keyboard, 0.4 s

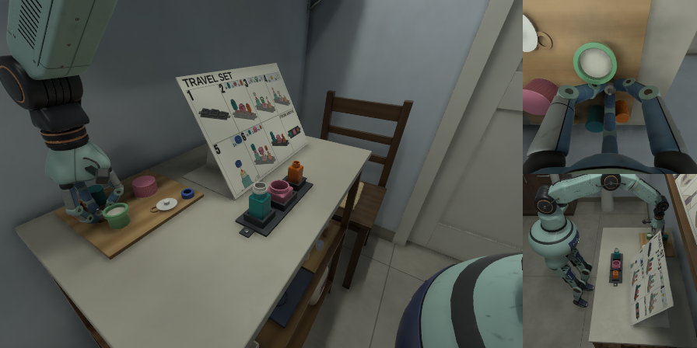R -329 314 379, -1 100 1, -90 0 -44, 15, tips 0 -15 147, 13 8 148, -13 7 148. Base. Camera 1144, 1 50 86, 100 -1 0

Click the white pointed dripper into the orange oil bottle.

> r16 x15 thumb 0 5 -2 index -5 -4 -3 middle 6 -3 -3
